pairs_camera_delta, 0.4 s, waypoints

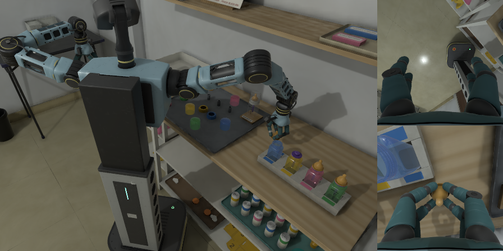R 421 45 1238, 0 78 62, -42 -57 71, 8, tips 19 -12 130, 19 12 130, -19 13 130, -19 -14 130. L -526 -304 1349, 0 78 62, 99 11 -13, 112, tips 19 66 131, 19 -66 131, -19 -66 131, -19 66 131. Base. Camera 893, 0 -78 -62

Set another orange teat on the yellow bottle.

R: position x=+38 y=+11 z=-101 rotation rx=-0.2 ry=+0.0 rz=+0.0 grip=-8 thumb thumb_x=+0 thumb_y=+2 thumb_z=-1 index index_x=+0 index_y=-4 index_z=-1 middle middle_x=+0 middle_y=-6 middle_z=-2 ring ring_x=+0 ring_y=+4 ring_z=-1 | L: position x=+0 y=+0 z=+0 rotation rx=+0.1 ry=+0.0 rz=+0.0 | base forward=+0 left=+0 turn_left=+0.0
